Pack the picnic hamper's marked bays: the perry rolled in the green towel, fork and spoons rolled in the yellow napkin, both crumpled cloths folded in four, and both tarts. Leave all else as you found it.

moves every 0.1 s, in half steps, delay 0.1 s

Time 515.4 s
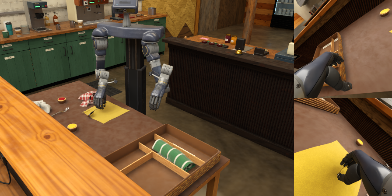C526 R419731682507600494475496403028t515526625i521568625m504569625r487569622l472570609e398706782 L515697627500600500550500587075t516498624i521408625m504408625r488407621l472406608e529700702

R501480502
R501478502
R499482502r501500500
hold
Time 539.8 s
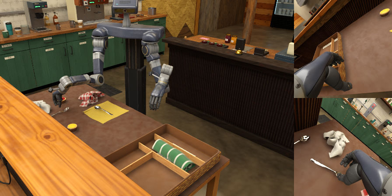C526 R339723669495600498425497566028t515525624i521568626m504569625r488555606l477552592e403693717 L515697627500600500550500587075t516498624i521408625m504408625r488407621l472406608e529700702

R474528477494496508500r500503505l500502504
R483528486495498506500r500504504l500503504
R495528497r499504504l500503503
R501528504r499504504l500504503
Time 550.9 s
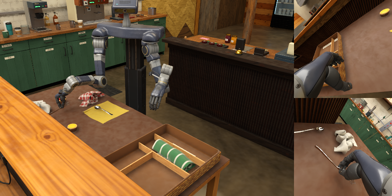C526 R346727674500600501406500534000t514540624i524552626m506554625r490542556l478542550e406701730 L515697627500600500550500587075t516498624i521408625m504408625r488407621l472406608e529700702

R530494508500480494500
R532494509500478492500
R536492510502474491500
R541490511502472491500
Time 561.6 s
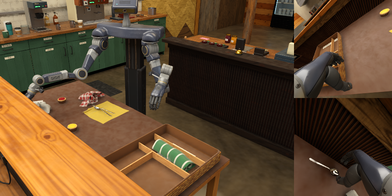C526 R295725643497600497429496429045t515517624i524577625m506578625r490540566l479539559e374679714 L515697627500600500550500587075t516498624i521408625m504408625r488407621l472406608e529700702

R502534501501494498500t500498500m500499500
R502532501r500500501l500500501
R501530502
R501520502
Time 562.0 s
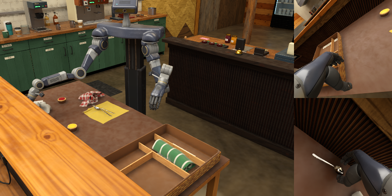C526 R295733643499600498432498427041t515519624i524575625m506576625r490540566l479539559e372678714 L515697627500600500550500587075t516498624i521408625m504408625r488407621l472406608e529700702

R501508502
R501502502
R501502502
hold
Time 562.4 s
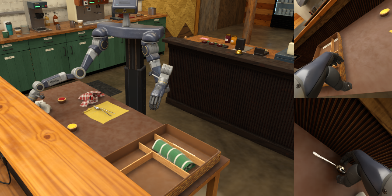C526 R295737643499600498432498427042t515518624i524575625m506576625r490540566l479539560e371678715 L515697627500600500550500587075t516498624i521408625m504408625r488407621l472406608e529700702

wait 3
R503500503
R503498503
R503498503
hold
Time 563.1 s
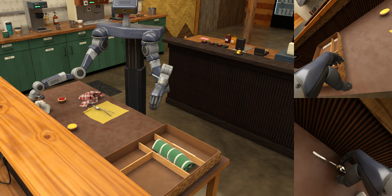C526 R295737643499600498432498427042t515518624i524575625m506576625r490540566l479539560e371678715 L515697627500600500550500587075t516498624i521408625m504408625r488407621l472406608e529700702

hold
Rt500504501i500496500m500497501
Ri500495500m500496501
Rt500505500i500495500m500495500
Rt500506500i500495500m500494500
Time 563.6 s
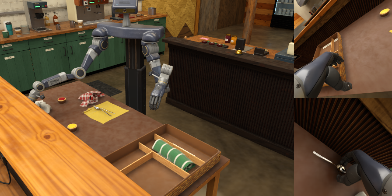C526 R295737643499600498432498427036t515521625i524571625m506573626r490540566l479539560e371678715 L515697627500600500550500587075t516498624i521408625m504408625r488407621l472406608e529700702

Rt500506500i500495500m500494500
Rt500505500i500495500m500495500
Rt500506500i500494500m500494500
Rt500501500i500499500m500494500
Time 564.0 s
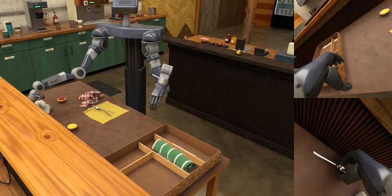C526 R295737643499600498432498427025t515525625i524565626m506565626r490540566l479539560e371678715 L515697627500600500550500587075t516498624i521408625m504408625r488407621l472406608e529700702

Rt500504499i499498499m500499499
Rt501510497i499496498m500497498r500500498l500500498
Rt501516496i499493498m500495497r500500497l501500497
Rt501517495i499493498m500494497r500500497
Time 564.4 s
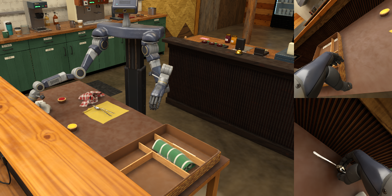C526 R295737643499600498432498427023t515526625i524565625m506565625r490540565l478539559e371678715 L515697627500600500550500587075t516498624i521408625m504408625r488407621l472406608e529700702

Rt501516496i499492498r500500497l501501497
Rr500500497
Rm500493498r500500497l500500498
Rr500500497l500500498
hold
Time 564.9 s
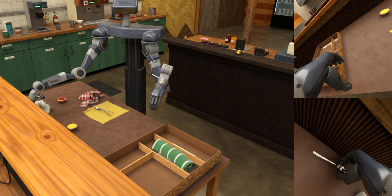C526 R295737643499600498432498427022t515527624i524565625m506565625r490540560l479540555e371678715 L515697627500600500550500587075t516498624i521408625m504408625r488407621l472406608e529700702

Rr500501497l500501498
R501492504
R503484503
R503478503r500501499l500501499
R504480505
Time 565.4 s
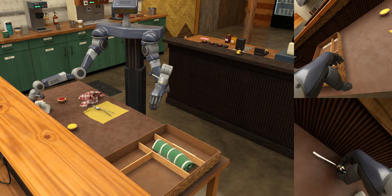C526 R295735643499600498432498427022t515527624i524565625m506565625r490541557l478541552e372679715 L515697627500600500550500587075t516498624i521408625m504408625r488407621l472406608e529700702

R504480505
R501482504r499501499l500500499
R501488502
hold
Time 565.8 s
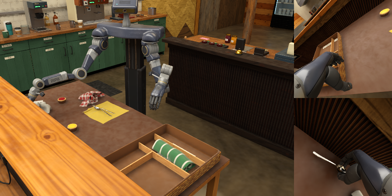C526 R296731644499600498432498427022t515527624i524565625m506565625r490542557l478542551e373679714 L515697627500600500550500587075t516498624i521408625m504408625r488407621l472406608e529700702

hold
hold
R506496505
R512496507
R522494510500498500500
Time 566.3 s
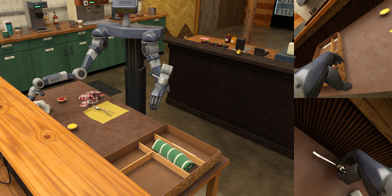C526 R296731644499600498432498427022t515527624i524565625m506565625r490542556l478541551e373680714 L515697627500600500550500587075t516498624i521408625m504408625r488407621l472406608e529700702

R531490514
R539488518500498500500
R548486519
R555484523500496500500
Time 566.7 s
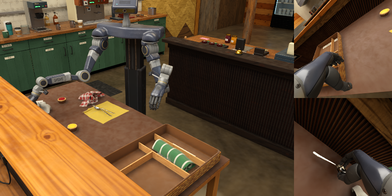C526 R302729646498600498433498426022t515527624i524565625m506565625r490542556l478541551e379686716 L515697627500600500550500587075t516498624i521408625m504408625r488407621l472406608e529700702

R562484525e547532517
R568484530501496498500
R574482530501496498500
R578482531500496500500
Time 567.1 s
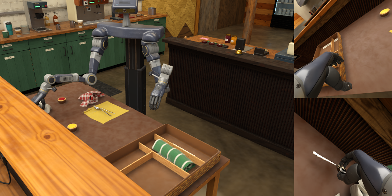C526 R318725652499600498435498424022t515527624i524565625m506565625r490542556l478541551e393696723 L515697627500600500550500587075t516498624i521408625m504408625r488407621l472406608e529700702

R583484533500496500500
R586486535501496498500
R588488536501496498500
R590490535500494500500
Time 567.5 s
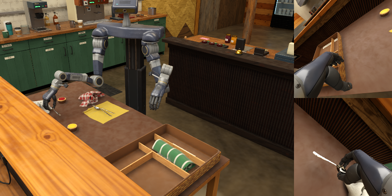C526 R334722659498600498437498422022t515527624i524565625m506565625r490542556l478541551e400701732 L515697627500600500550500587075t516498624i521408625m504408625r488407621l472406608e529700702

R592492535500494500500
R593494537501496498500
R591498537501496498500
R590502535501494498500
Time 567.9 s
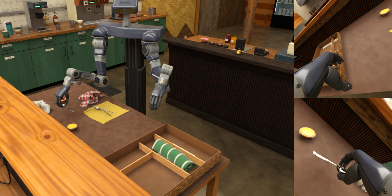C526 R355720667498600498440497420022t515527624i524565625m506565625r490542556l478541551e407707746 L515697627500600500550500587075t516498624i521408625m504408625r488407621l472406608e529700702

R590504535
R586504535500496500500
R583506533500494500500
R579508533
